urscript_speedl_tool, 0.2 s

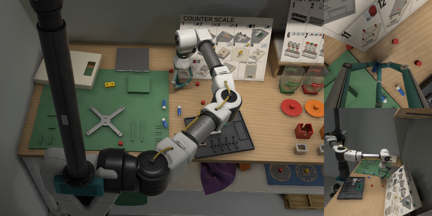R 142 1354 1121, 0 100 0, 36 0 -93, 7, tips 0 -14 198, 4 7 196, -4 7 196. Base. Camera 2161, 4 81 59, 100 -5 0

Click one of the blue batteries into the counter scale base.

speedl(in_tool([0.000, 0.001, -0.061, 0.00, 0.00, 0.00]), a=5)
rq_move(218)
set_thumb([0.000, 0.000, 0.000])
set_index([0.000, 0.000, 0.000])
set_middle([0.000, 0.000, 0.000])
set_base([0.000, 0.000, 0.00])
